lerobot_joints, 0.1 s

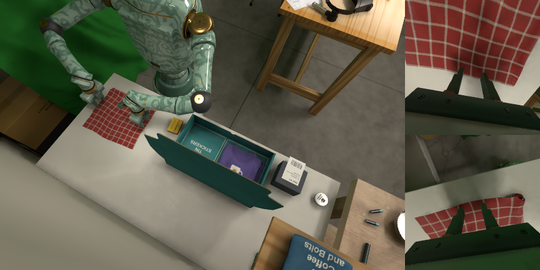R joints 83 37 -92 104 103 -98 9, 469 -155 803, -1 -1 -100, -100 1 1, 39. L joints 83 32 -92 105 103 -99 18, 455 113 803, 0 0 -100, -100 -5 0, 40. Torso joints 267. Base. Camera 792 599 1864, -36 -17 -92, -46 89 2
{"right_j1.pos": 83.1, "right_j2.pos": 37.1, "right_j3.pos": -92.2, "right_j4.pos": 104.0, "right_j5.pos": 103.3, "right_j6.pos": -98.1, "right_j7.pos": 9.2, "right_grip.pos": 35, "left_j1.pos": 82.6, "left_j2.pos": 31.6, "left_j3.pos": -92.3, "left_j4.pos": 104.8, "left_j5.pos": 102.7, "left_j6.pos": -99.4, "left_j7.pos": 17.7, "left_grip.pos": 36, "t1.pos": 266.6, "forward.pos": 0.0, "left.pos": 0.0, "turn_left.pos": 0.0}

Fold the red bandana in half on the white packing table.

{"right_j1.pos": 82.7, "right_j2.pos": 37.1, "right_j3.pos": -92.2, "right_j4.pos": 103.8, "right_j5.pos": 102.7, "right_j6.pos": -97.7, "right_j7.pos": 9.0, "right_grip.pos": 35, "left_j1.pos": 82.0, "left_j2.pos": 31.5, "left_j3.pos": -92.3, "left_j4.pos": 104.4, "left_j5.pos": 101.9, "left_j6.pos": -98.9, "left_j7.pos": 17.4, "left_grip.pos": 36, "t1.pos": 266.6, "forward.pos": 0.0, "left.pos": 0.0, "turn_left.pos": 0.0}
